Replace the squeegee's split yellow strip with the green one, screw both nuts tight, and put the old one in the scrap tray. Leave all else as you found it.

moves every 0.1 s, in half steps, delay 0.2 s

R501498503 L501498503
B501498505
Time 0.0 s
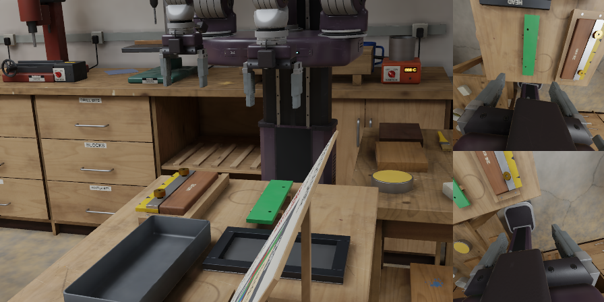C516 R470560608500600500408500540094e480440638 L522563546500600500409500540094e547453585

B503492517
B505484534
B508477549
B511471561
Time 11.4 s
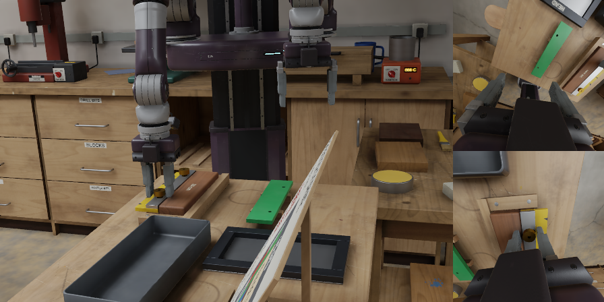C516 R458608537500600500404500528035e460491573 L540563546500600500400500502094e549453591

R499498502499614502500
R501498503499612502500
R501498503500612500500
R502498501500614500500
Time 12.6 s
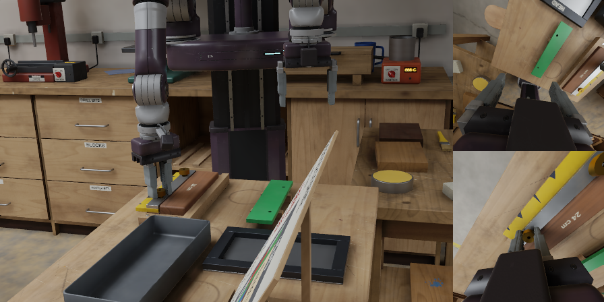C516 R458608537500600500583500555025e460491573 L540563546500600500400500502094e549453591

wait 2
R499496502500454500500
R499496502500408500500
R499496502498388499500
R501496503499386497500
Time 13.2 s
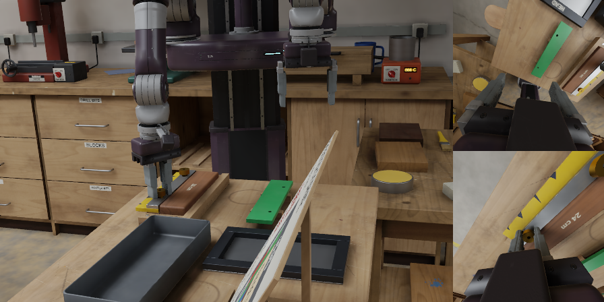C516 R458608537500600500576500564025e460491573 L540563546500600500400500502094e549453591

R501496503501386498500
R501496503500386500500
R501496503500386500500
R501496503500386500500
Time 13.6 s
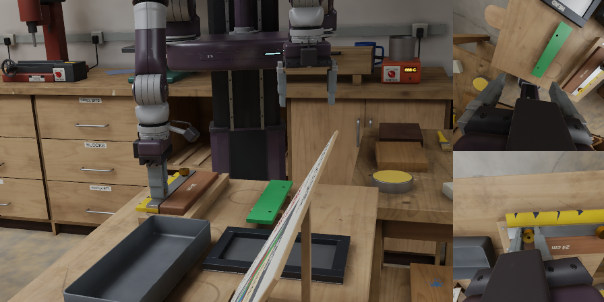C516 R458608537500600500505500600025e460491573 L540563546500600500400500502094e549453591

R501498503501386498500
R501498503501384498500
R501498503500386500500
R501498503500386500500
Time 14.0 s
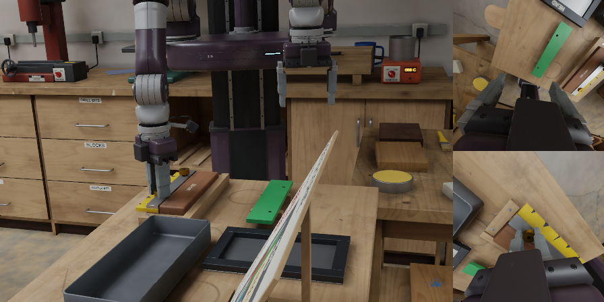C516 R458608537500600500430500571025e460491573 L540563546500600500400500502094e549453591

R501498503501386498500
R501498503501386498500
R500498504499386497500
R500498504499386497500
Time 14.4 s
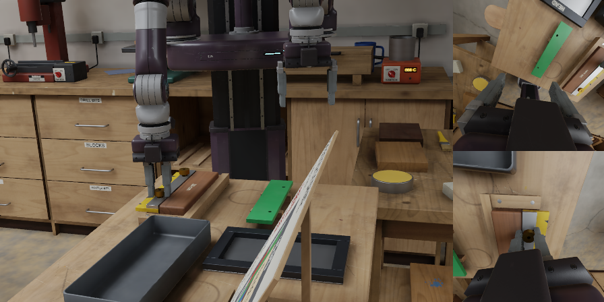C516 R458608537500600500400500496025e460491573 L540563546500600500400500502094e549453591

R498498504500386500500
R499498502500386500500
R501498503501386498500
R501498503501386498500
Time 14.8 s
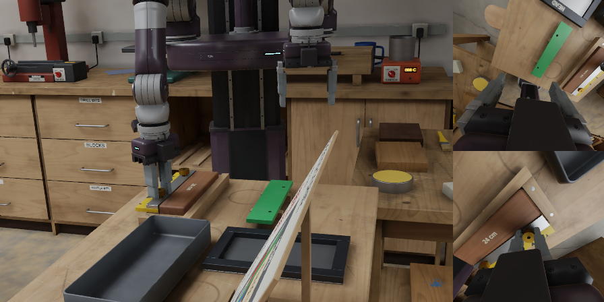C516 R458608537500600500436500423025e460491573 L540563546500600500400500502094e549453591

R501498503501386498500
R501498503500386500500
R499498502500386500500
R499498502500386500500
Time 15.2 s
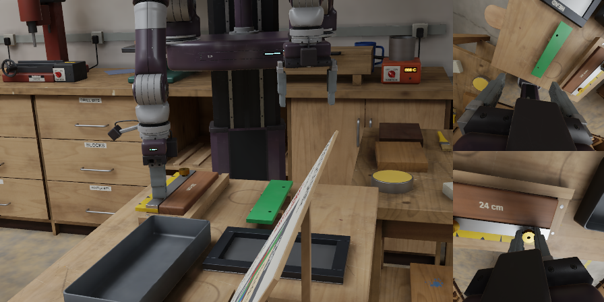C516 R458608537500600500514500401025e460491573 L540563546500600500400500502094e549453591

R499498502500386500500
R501498503501394498510
R502498501501434498500
R500498500500474500500
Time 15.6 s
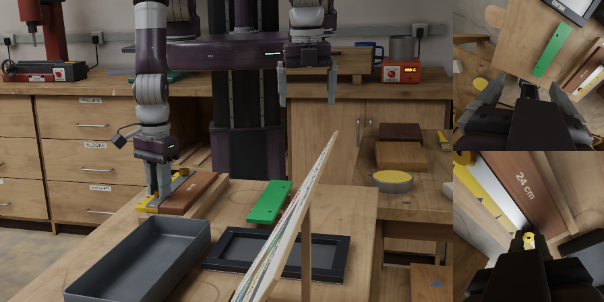C516 R458608537500600500583500444025e460491573 L540563546500600500400500502094e549453591

R499498502
hold
hold
hold
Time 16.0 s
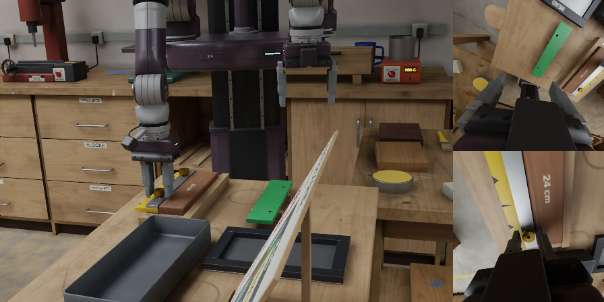C516 R458608537500600500596500471035e460491573 L540563546500600500400500502094e549453591

R501498503500546500500
R501498503500592500500
R501498503500614500500
R500498500499614502500
R499498502499616502500
